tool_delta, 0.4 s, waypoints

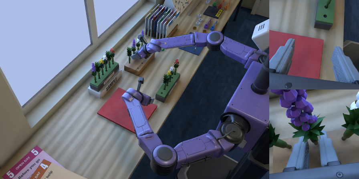R 5 1151 1281, -60 71 36, 51 0 86, 22. L 65 1078 869, 35 72 60, 86 0 -51, 68. Base. Camera 1225, 0 76 65, 100 -1 0

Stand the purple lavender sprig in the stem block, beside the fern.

R501501500500501500485 L500500500 B500500500
